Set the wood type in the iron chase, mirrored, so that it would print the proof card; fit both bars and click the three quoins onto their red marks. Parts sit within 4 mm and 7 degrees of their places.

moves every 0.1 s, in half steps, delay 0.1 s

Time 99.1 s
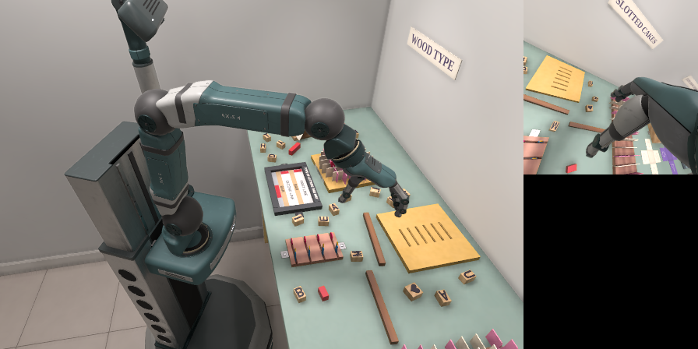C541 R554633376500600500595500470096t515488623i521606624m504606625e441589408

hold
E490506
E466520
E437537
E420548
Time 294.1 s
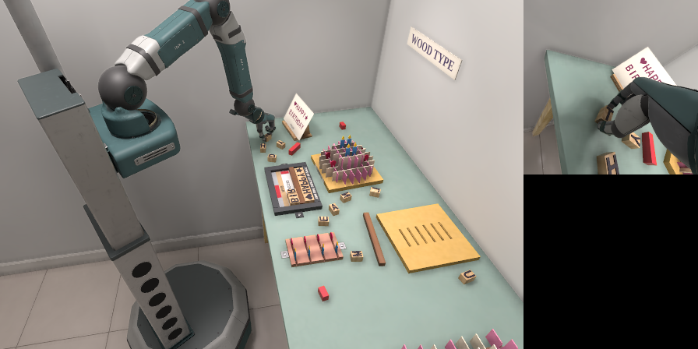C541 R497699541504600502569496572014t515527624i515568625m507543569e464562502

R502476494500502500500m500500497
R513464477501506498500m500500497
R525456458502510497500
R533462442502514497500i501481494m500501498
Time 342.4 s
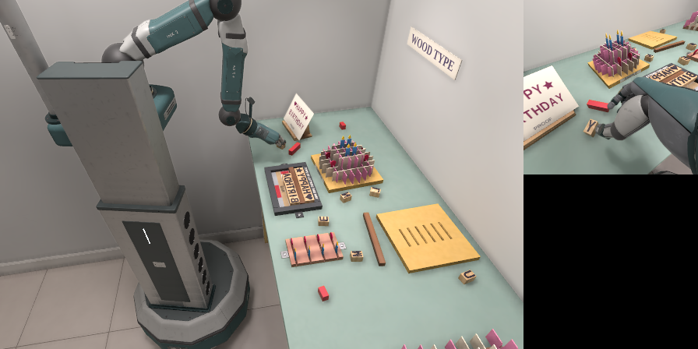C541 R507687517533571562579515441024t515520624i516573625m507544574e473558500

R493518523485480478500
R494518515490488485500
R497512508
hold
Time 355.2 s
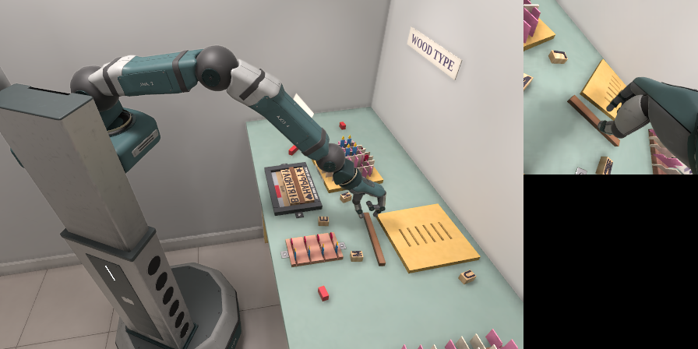C541 R571685411505598482600495501013t515527624i515567625m506543575e473578431

R513526467498502501500
R505516485
hold
hold
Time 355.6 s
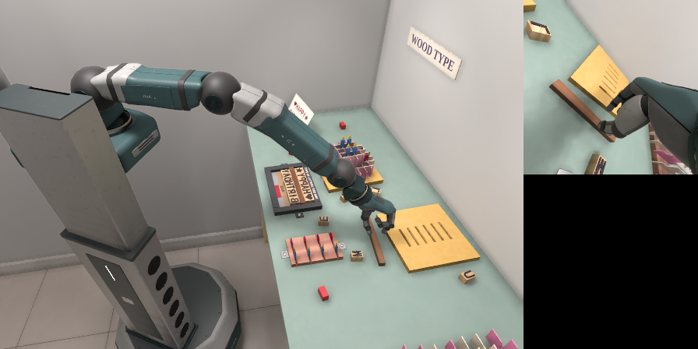C541 R575690403503598481600497499013t515527624i515567625m506543575e473590427

hold
R501504508
R501512514499498498500
R500522517
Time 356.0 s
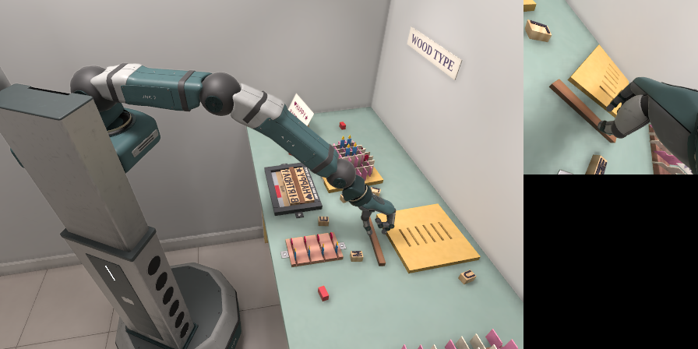C541 R575690403504598481600496500013t515527624i515567625m506543575e473590427

R500532515500498500500
R500534511500498500500
R500534504t500506500i500494500
R501524502t500502500i500498500
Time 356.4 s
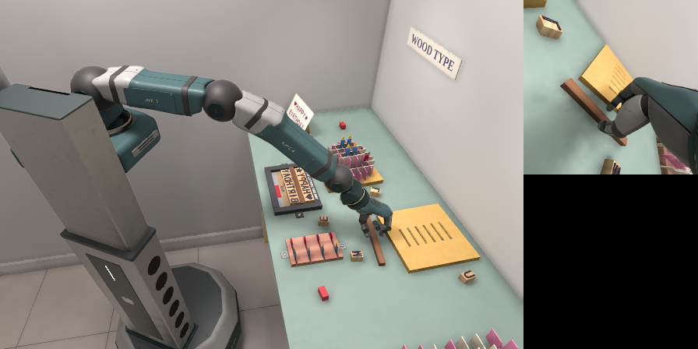C541 R575697406504598481600496501013t515527624i515567626m506543575e473595428

R500516500t501508499i501492498m500500498
Rt500504500i500494500m500500499
R500502500i500496500
Rt500502499i500497499
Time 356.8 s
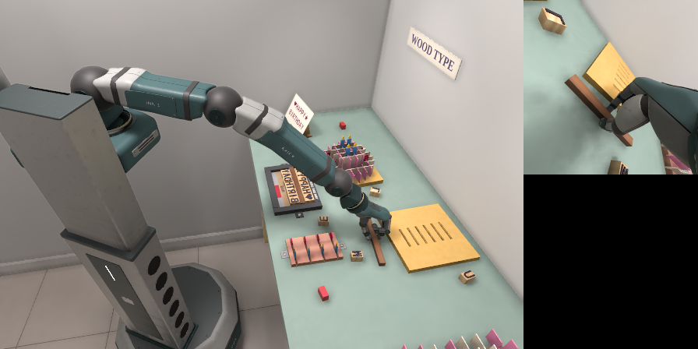C541 R575700406504598481600496501006t515532624i515561626m506543573e473599429

R500498500t501510497i502491496m500500498
R500490500t502516494i503485494m500500497
R499478503m500500497
R494462507t502517494i502485494m500500497
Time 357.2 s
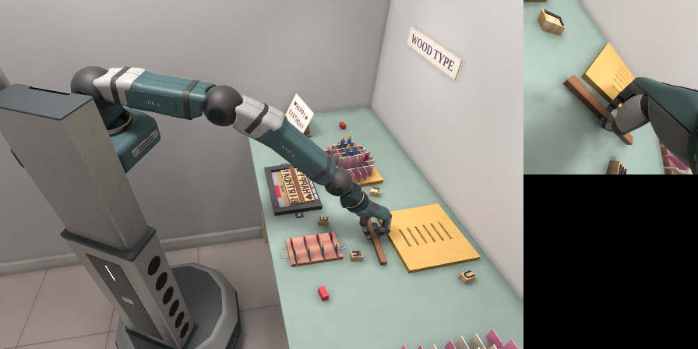C541 R575699406505598481600496501004t515533624i516560625m506544571e473598428

R490450513m500500497
R488456518t502516495m500500497
R488470518m500500497
R491484510501500502500
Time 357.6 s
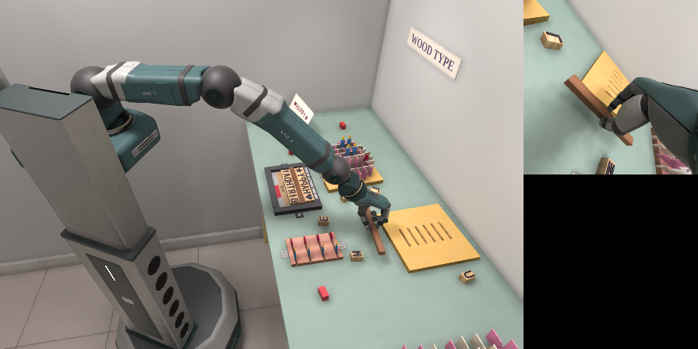C541 R573690409505598481600495502004t515533624i516560624m507544568e473587429

R497494503m500500497
R500500500500500500500
hold
Rm500501498
R498496501
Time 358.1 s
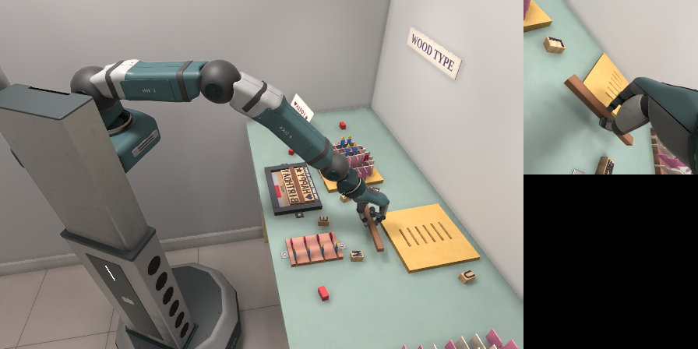C541 R572689410505598481600495502004t515533624i516560624m507544564e473583430

R496486506
R490474517501500502500
R467468541503498501500
R446466565504496500500
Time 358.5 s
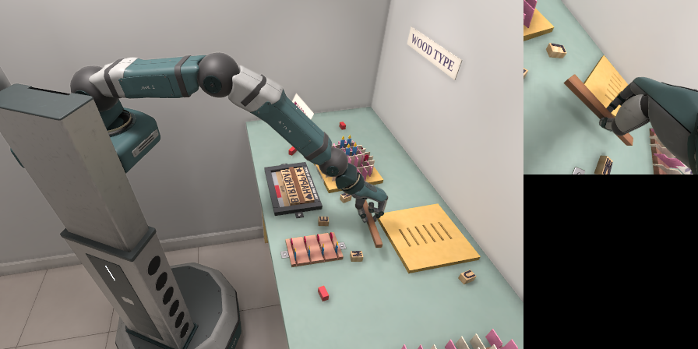C541 R570685412504598482600496502004t515533624i516560624m507545563e473580431

R432474579504496500500
R425482582507496501500
R420490581507496501500
R417494578507496501500
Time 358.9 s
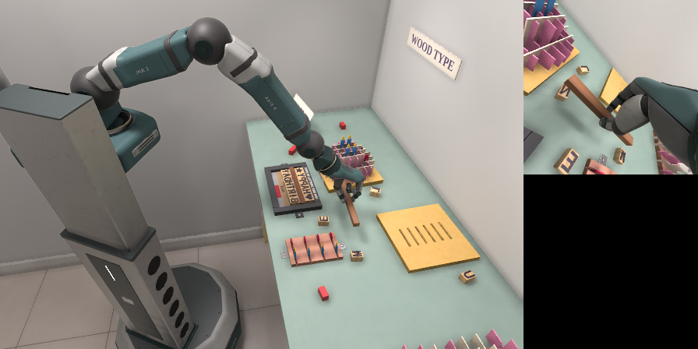C541 R556680429505599486600495505004t515533624i516560624m507545563e469563437

R415496577505494502500
R412498576505494502500
R408502571507496501500
R407504565507496501500
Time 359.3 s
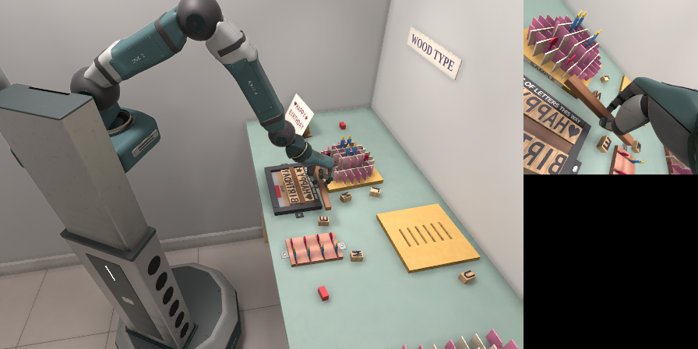C541 R537680445506599490600495509004t515533624i516560624m507545563e465552444

R404508562505494502500
R403514558505496502500
R407524552507496501500
R416532544505496502500
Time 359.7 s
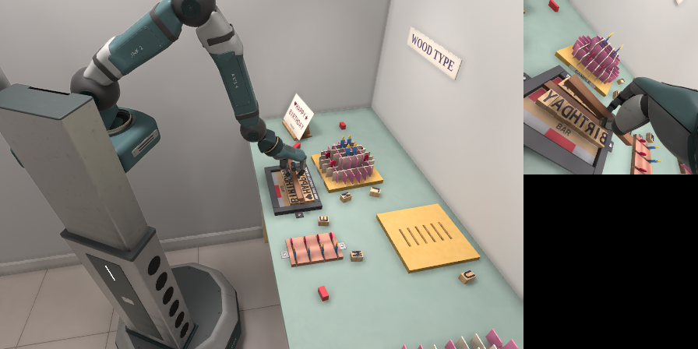C541 R517682457505600495599495512004t515533624i516560624m507545563e462546450

R443536529503498503500
R469532514
R490520506501500502500
hold
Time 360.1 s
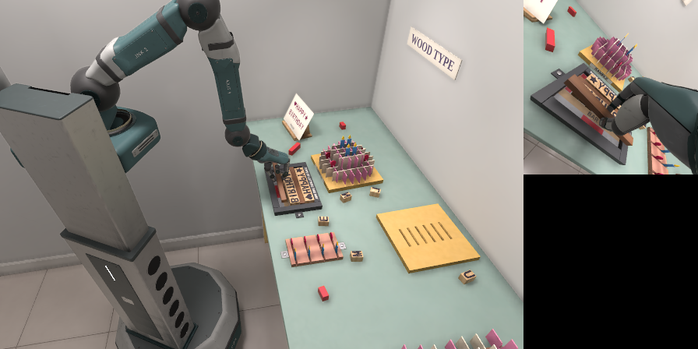C541 R506689462504600497599496513004t515533624i516560624m507545563e464549454

hold
hold
hold
R501508502
R501518502501500502500
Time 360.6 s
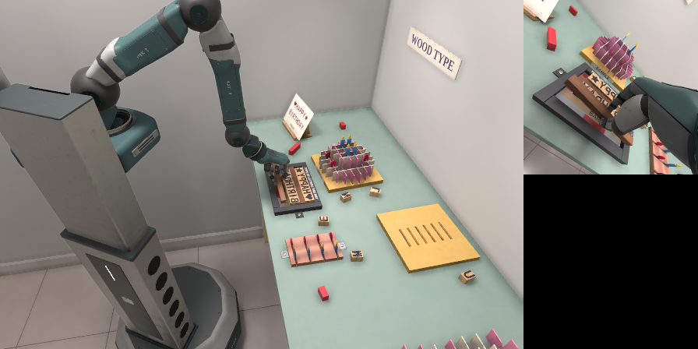C541 R506689462504600498599497513004t515533624i516560624m507545563e464550455

R500526500
R499526498
R499520498
R502512499
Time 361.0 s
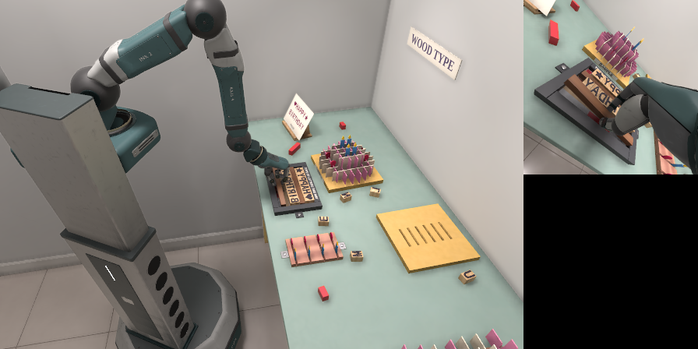C541 R506695462503600498599498513004t515533624i516560624m507545563e466554455

R502508499
R499508498
hold
hold
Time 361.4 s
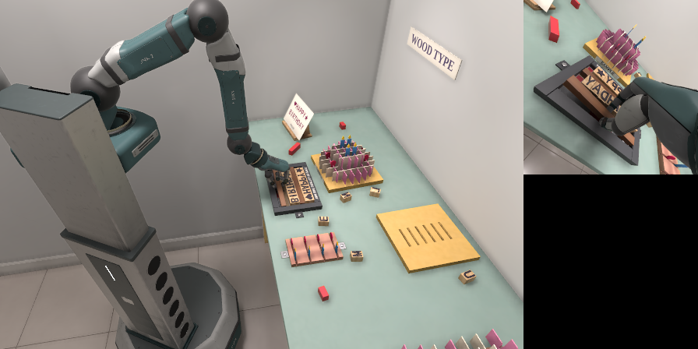C541 R506696462503600498599497513004t515533624i516560624m507545563e467557455

hold
Rt500508498i501492498
Rt500499500i500499500
Rt500498500i500502500
Rt500498500
hold
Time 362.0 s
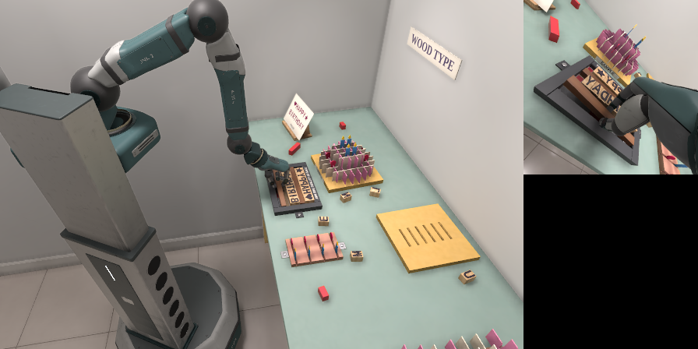C541 R506696462503600497599497513006t515532624i515562625m507545563e467557455

hold
Rt500498500
Ri500501500
hold
